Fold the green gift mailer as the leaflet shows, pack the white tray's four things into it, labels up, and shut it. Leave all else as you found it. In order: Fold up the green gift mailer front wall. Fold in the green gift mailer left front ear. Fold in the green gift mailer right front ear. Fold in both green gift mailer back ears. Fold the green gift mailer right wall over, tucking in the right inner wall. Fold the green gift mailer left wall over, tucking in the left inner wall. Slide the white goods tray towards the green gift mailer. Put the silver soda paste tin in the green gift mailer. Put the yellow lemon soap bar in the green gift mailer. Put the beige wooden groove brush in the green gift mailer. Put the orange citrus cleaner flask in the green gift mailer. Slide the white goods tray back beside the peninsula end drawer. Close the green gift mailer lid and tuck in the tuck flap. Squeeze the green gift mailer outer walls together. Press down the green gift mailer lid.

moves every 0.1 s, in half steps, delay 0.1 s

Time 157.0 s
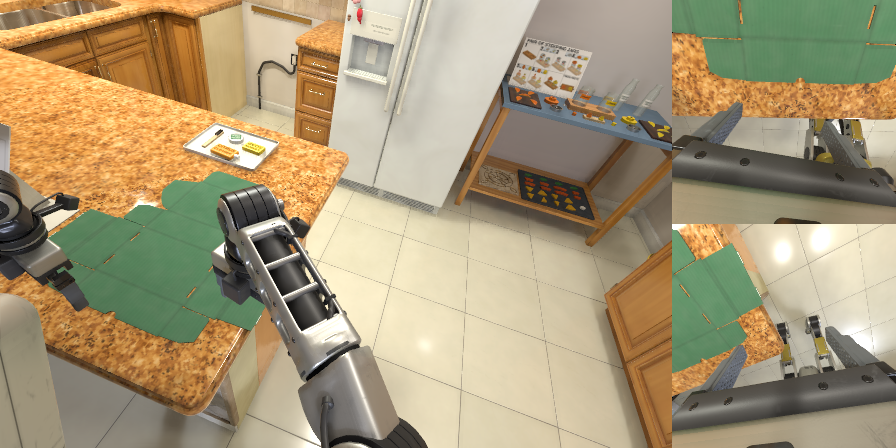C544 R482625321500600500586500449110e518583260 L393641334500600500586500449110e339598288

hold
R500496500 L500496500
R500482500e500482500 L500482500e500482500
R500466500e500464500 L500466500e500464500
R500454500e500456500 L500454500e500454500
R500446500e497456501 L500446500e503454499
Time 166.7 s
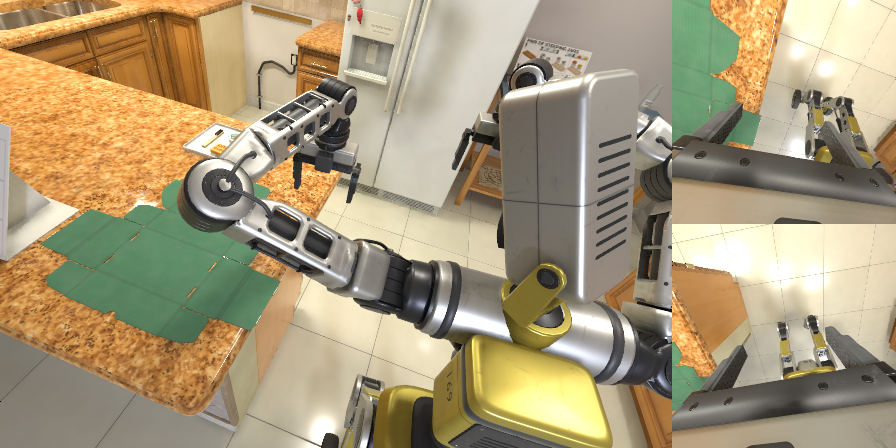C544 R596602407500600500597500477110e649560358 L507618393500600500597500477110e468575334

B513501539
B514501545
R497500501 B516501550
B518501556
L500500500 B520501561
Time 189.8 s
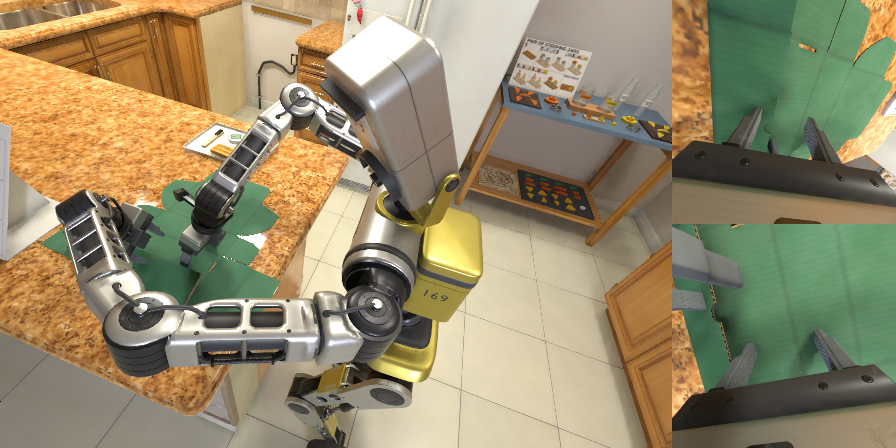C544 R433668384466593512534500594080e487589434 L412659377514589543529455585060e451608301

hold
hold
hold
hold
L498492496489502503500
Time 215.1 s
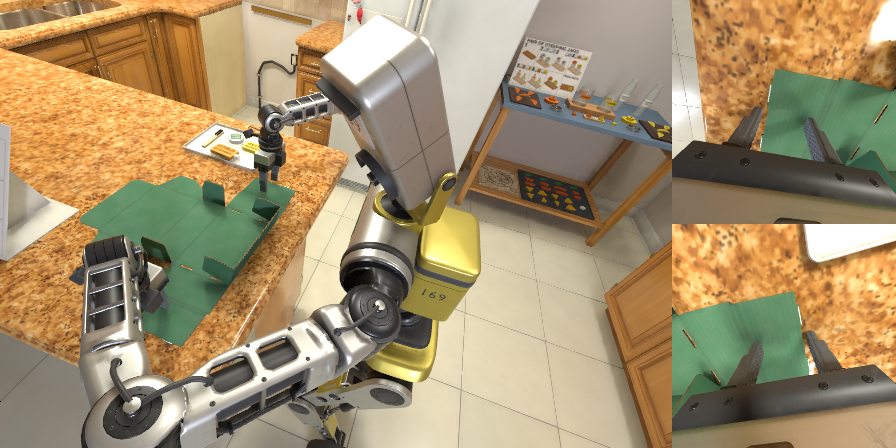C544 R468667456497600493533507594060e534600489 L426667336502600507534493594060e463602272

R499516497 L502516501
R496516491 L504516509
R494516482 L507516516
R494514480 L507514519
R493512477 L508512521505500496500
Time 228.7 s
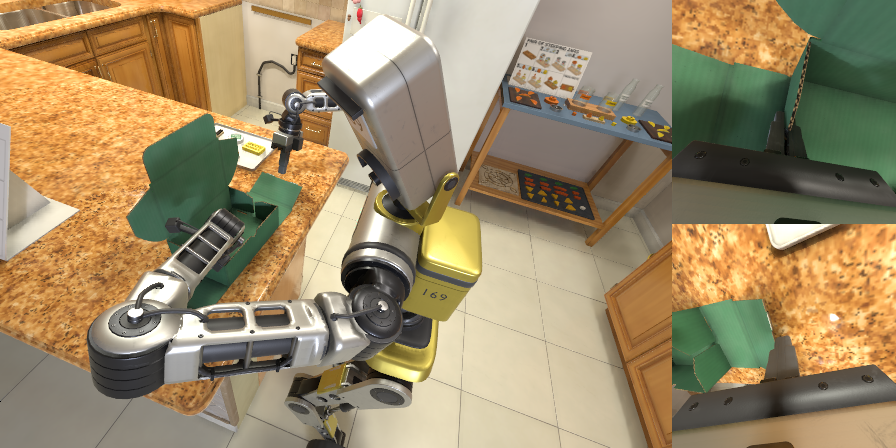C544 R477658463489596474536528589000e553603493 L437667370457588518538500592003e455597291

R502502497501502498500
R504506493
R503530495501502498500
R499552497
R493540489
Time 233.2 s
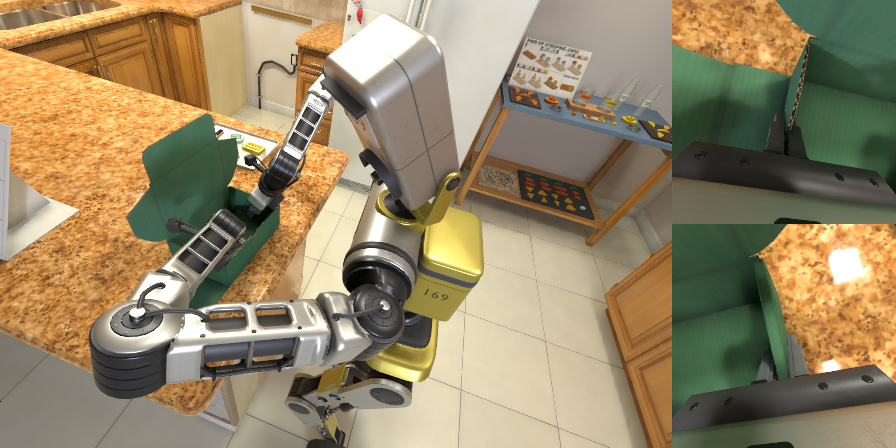C544 R461666422459590518539500592012e510583470 L437667370456588518538500592003e455597291

hold
hold
hold
hold
hold
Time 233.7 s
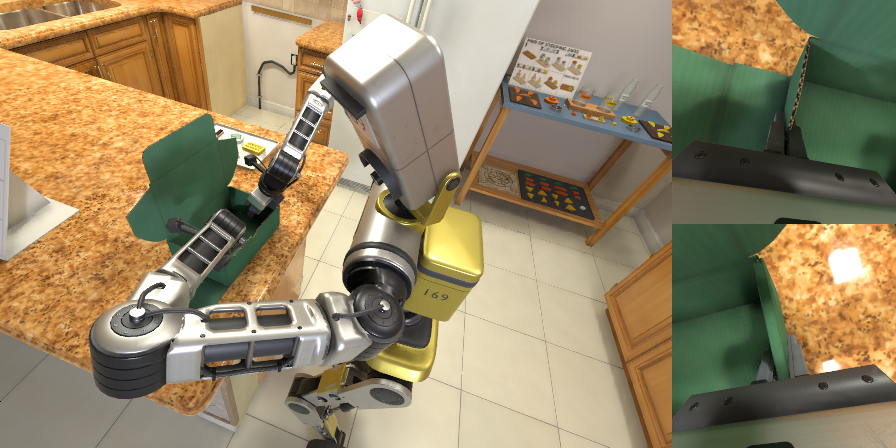C544 R461666422459590518539500592012e510583470 L437667370456588518538500592003e455597291

hold
hold
hold
hold
hold
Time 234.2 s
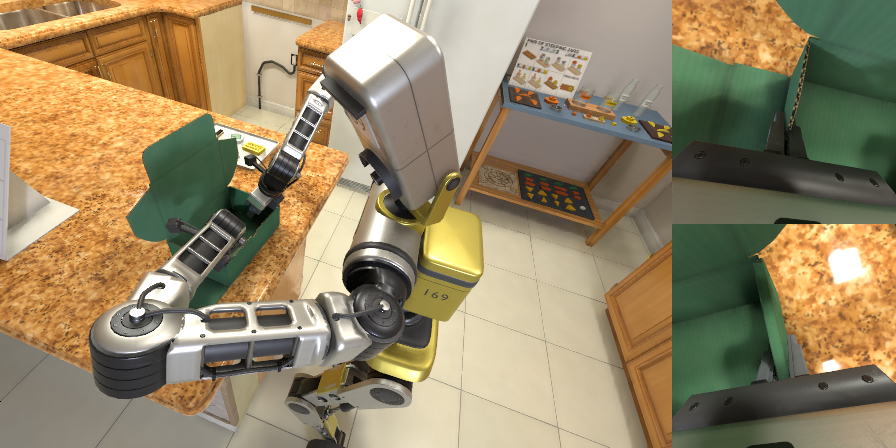C544 R461666422459590518539500592012e510583470 L437667370456588518538500592003e455597291

hold
hold
hold
hold
hold
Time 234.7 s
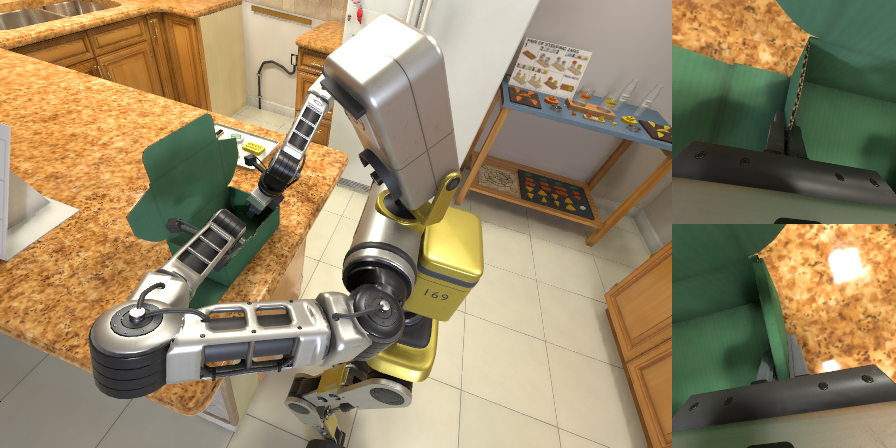C544 R461666422459590518540500592012e510583470 L437667370456588518538500592003e455597291

L495504501500500500500
hold
hold
hold
L496504500500500500500
hold
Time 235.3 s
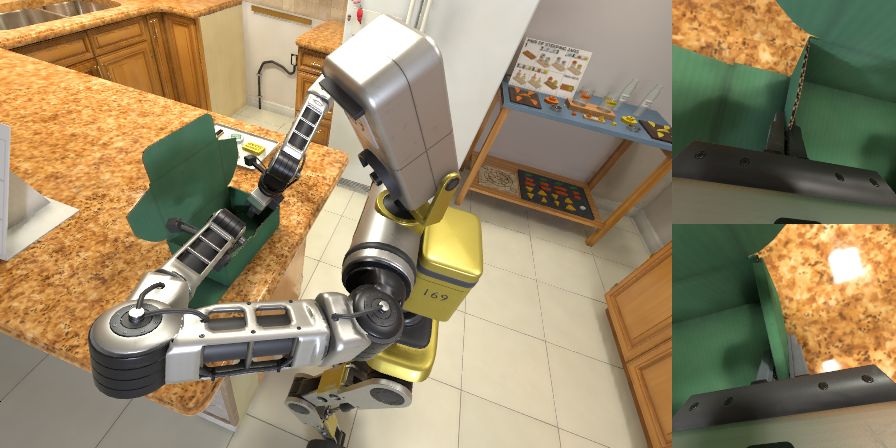C544 R461666422459590517539500592012e510583470 L437667370456588518538500592003e455597291

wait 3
R493524500503500507510 L495504501500500500522
R493508500
R493496500
R493490500
R495492501 L496506500500500500500
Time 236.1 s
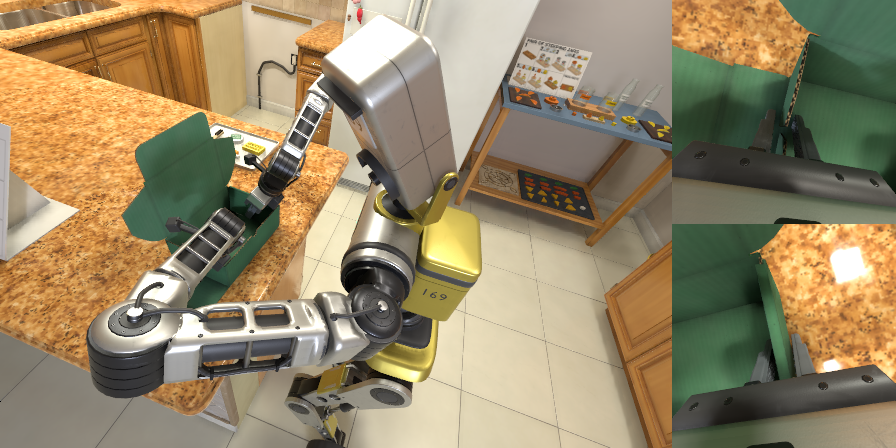C544 R461665421459590516539501592022e511582470 L437666370456588518538500592025e455597291

R497496505503500502492
R500500504502500501500
R498502503502502501486
R499502502
R500502500500500500500
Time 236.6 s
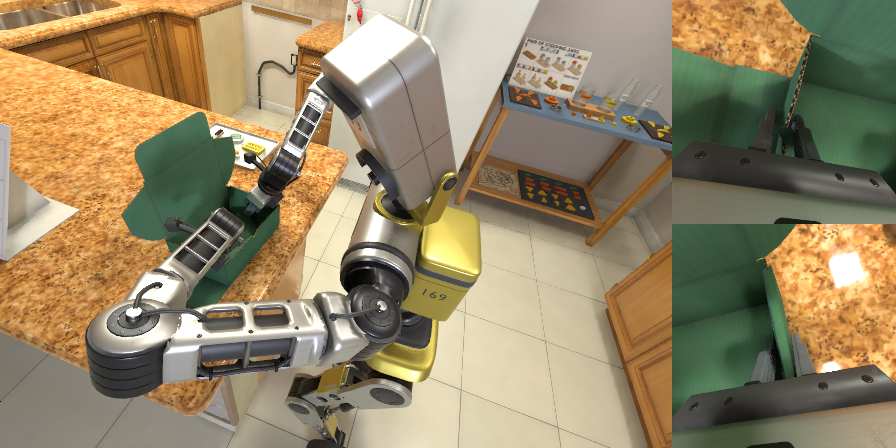C544 R460664422457588519539500592016e510582470 L437666370456588518538500592025e455597291

hold
R500504500
R499510502
R499516502
R499522502
R500526500
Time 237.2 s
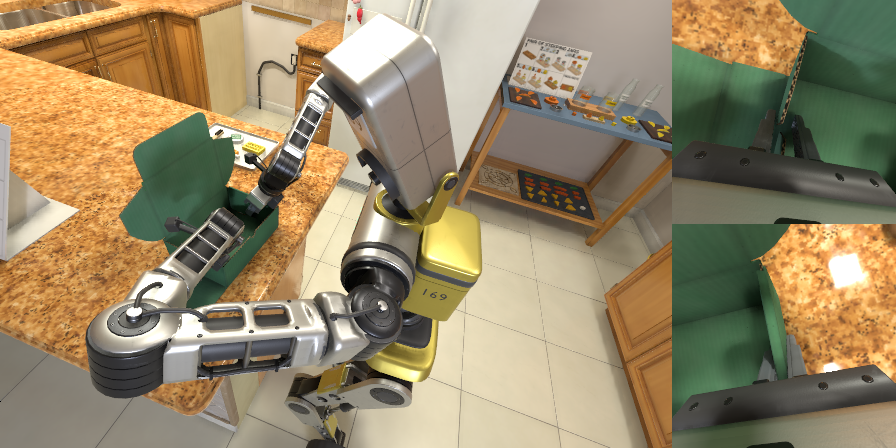C544 R460664422457588519539500592009e510582470 L437666370456588518538500592025e455597291

R500532500
R500540500
R499544502
R499548502
hold
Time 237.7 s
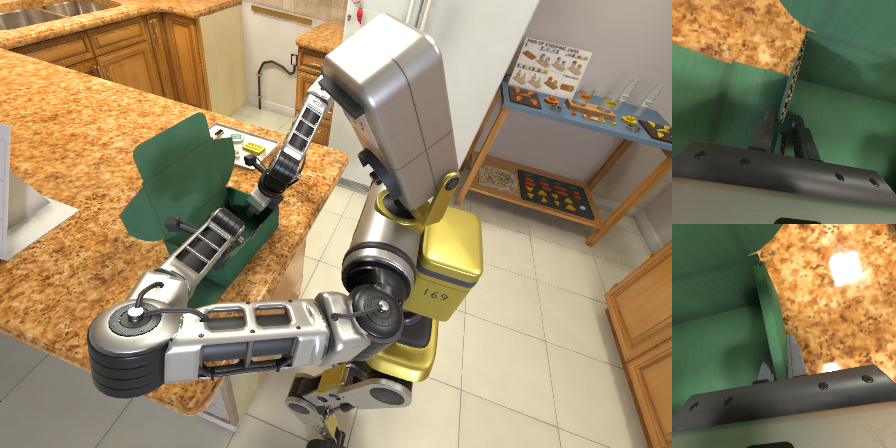C544 R460665422458589518539500592009e509583470 L437666370456588518538500592025e455597291

R496544502501500503504
R496542502
L497506501
hold
R496542507
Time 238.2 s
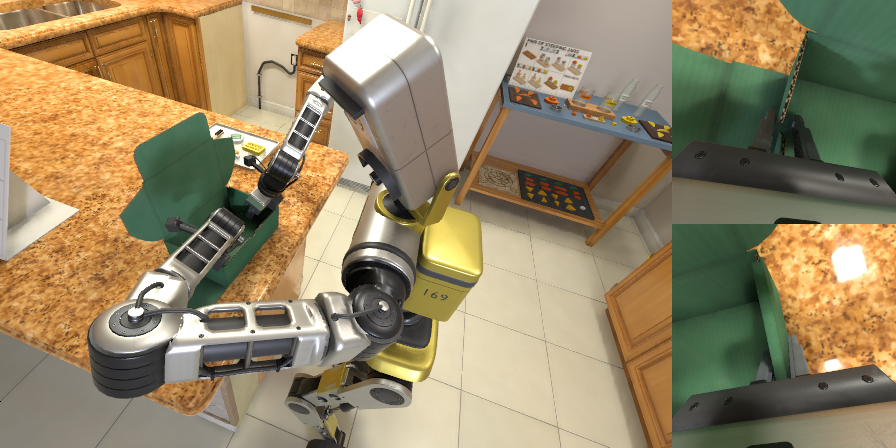C544 R460666421459590515539502592013e510584471 L437666370456588518538500592025e455597291

R496540507
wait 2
R496522507e485502486
R496506507
R496494507
R495488504507502507495
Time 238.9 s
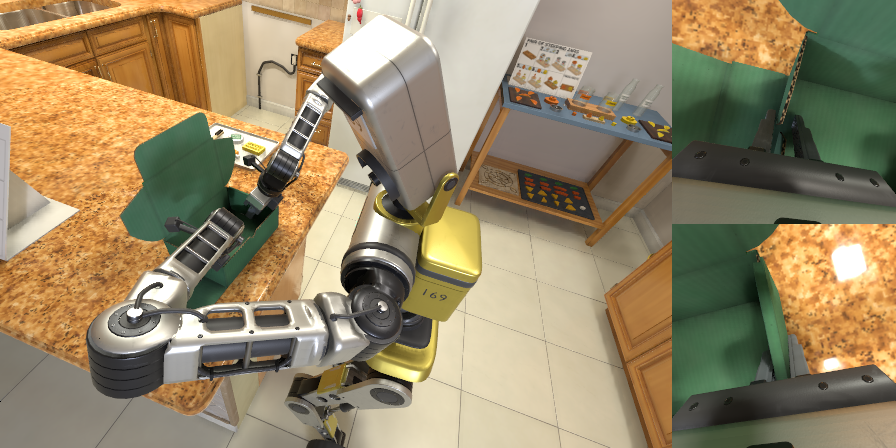C544 R460666421460590516539501592013e510582470 L437666370457588518538500592025e455597291

R496490502
R497496501502500504500
hold
hold
R497506501
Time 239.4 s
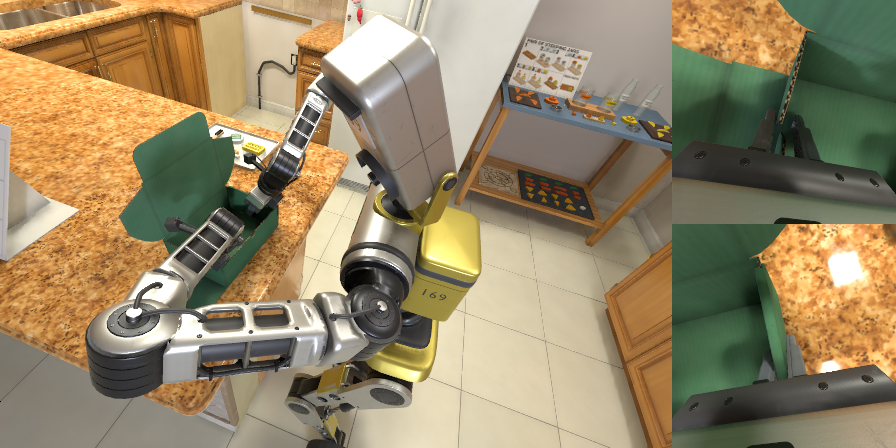C544 R460664422458589518539499592009e510581469 L437666370457588518538500592025e455597291

R499512502
R499518502
R499522502
R499530502
R499538502
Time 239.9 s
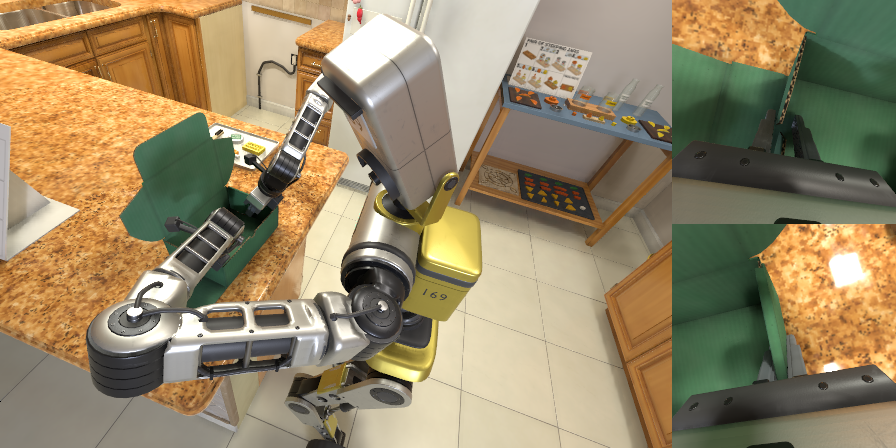C544 R460665422457588518539500592009e510582470 L437666370456588518538500592025e455597291

R499544502
R499548502
hold
R499544502502500501503
R498542503502500504500
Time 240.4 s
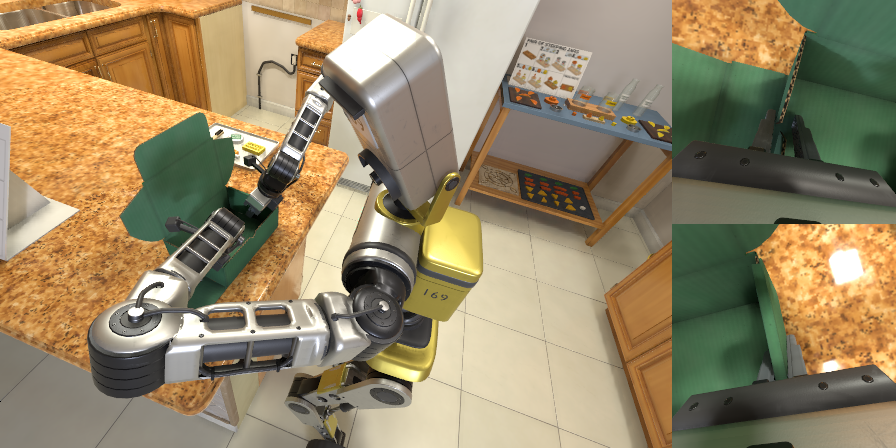C544 R460666422459589518539500592010e509583470 L437666370456588518538500592025e455597291

hold
R497540505
hold
hold
hold
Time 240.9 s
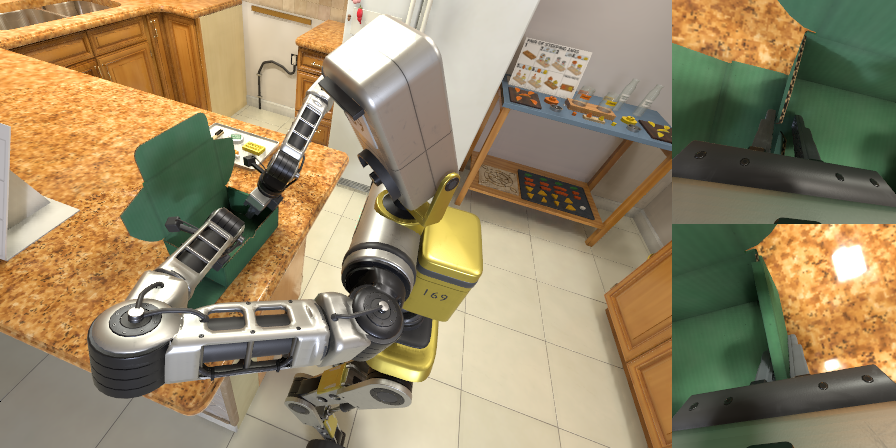C544 R460666421459590516539502592013e510583470 L437666370456588518538500592025e455597291

hold
hold
hold
hold
hold
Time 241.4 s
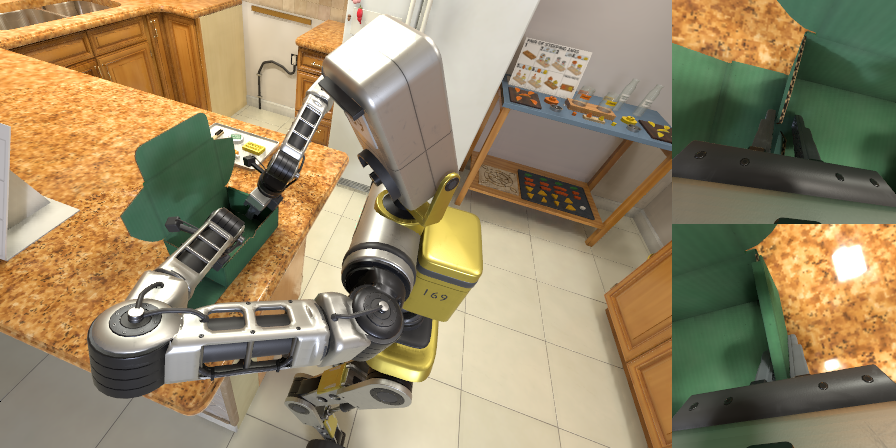C544 R460666421459590515539502592013e510583470 L437666370456588518538500592025e455597291

hold
hold
hold
hold
R496534507 L499510497
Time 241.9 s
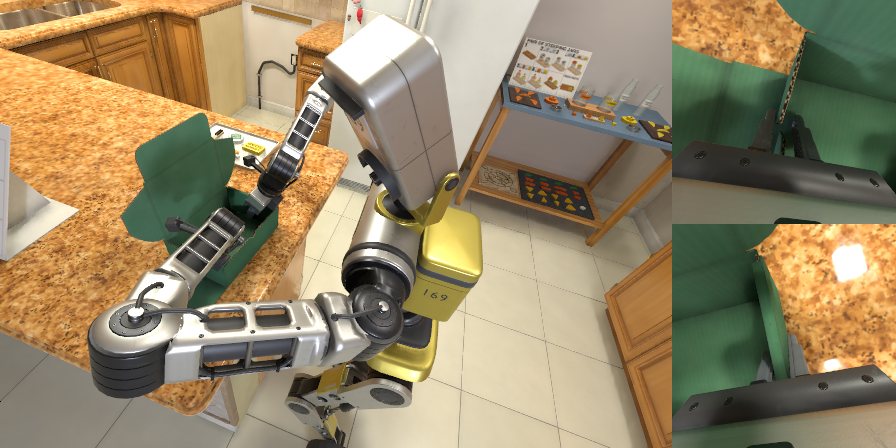C544 R460666421459590515539502592013e510583470 L437666370456588518538500592025e455597291

R496530507 L503504495501502503500
L504468493
L500424496500502500500
L493400493501502498500
L488410481499500490500
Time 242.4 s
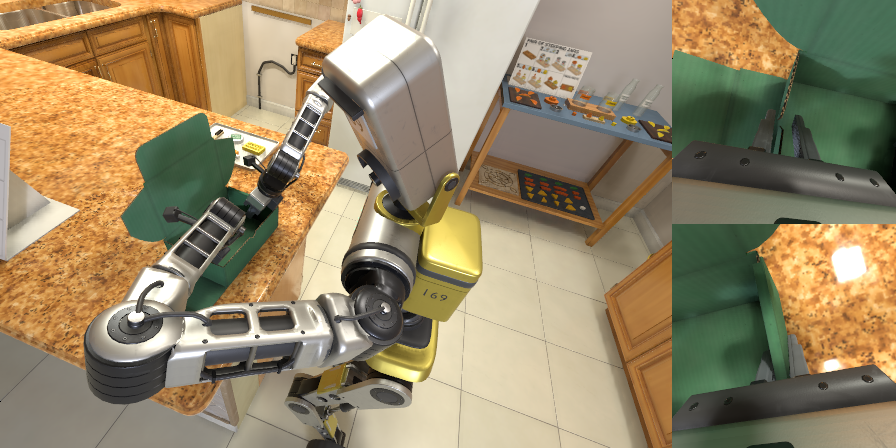C544 R460666421459590516539501592013e510583470 L438655369456588519540500592025e456593289

L476450450499502471500
L465488423499504452500
L460510408500506442500
L460512408501506444475
L462524409503504457500
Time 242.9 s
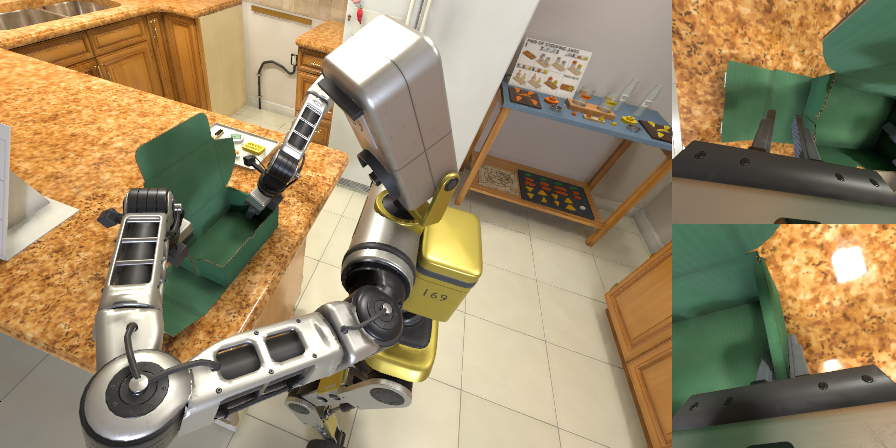C544 R460666421459590516539501592013e510583470 L431647351491598520540486591025e463593275

L463538414506504471500e515530467
L464552417508502484500e518528467
L466556425507500493500
L477538453504500498500
hold
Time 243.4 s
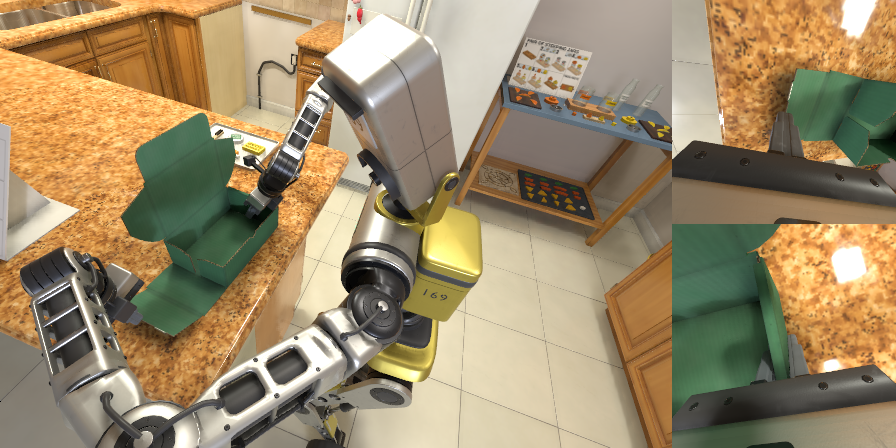C544 R460666421459590516539501592013e510583470 L422658329511596526538472588000e467602266

hold
L496502502
hold
L490504501
L487510502
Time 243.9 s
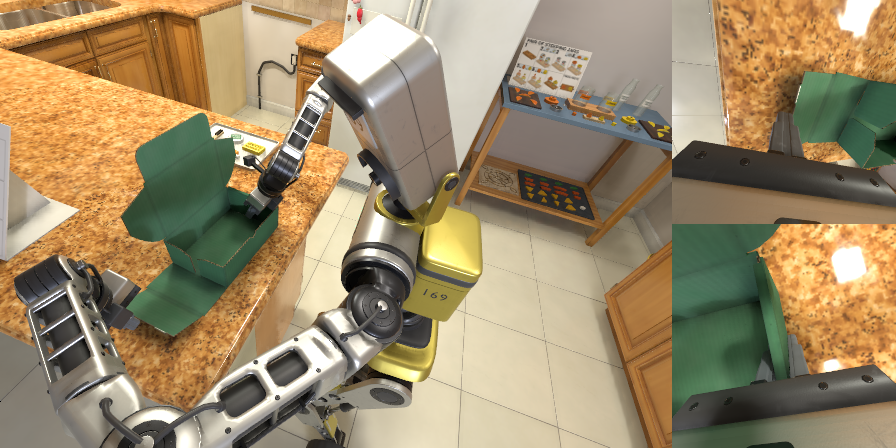C544 R460666421459590516538501592013e510583470 L422658329510596525538473588000e468603265

L490532501
L496552502
L502540513
L508512526
L511488532501500498500
